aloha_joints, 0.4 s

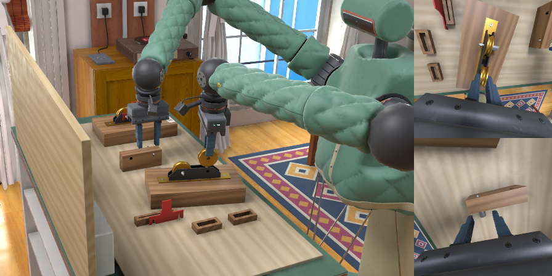R joints 123 23 -122 103 -63 68 -40, 737 -6 67, 0 0 -100, 96 28 0, 42. L joints 128 55 -113 126 114 -78 67, 599 202 139, 1 -14 -99, 3 -99 14, 14. Torso joints 485. Camera 857 1443 740, -18 -89 -41, -98 18 5
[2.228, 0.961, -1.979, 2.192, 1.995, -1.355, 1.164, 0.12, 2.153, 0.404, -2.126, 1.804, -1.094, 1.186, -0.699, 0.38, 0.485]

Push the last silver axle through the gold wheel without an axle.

[2.236, 0.904, -2.002, 2.191, 1.958, -1.412, 1.207, 0.00, 2.142, 0.397, -2.142, 1.808, -1.106, 1.165, -0.693, 0.03, 0.486]
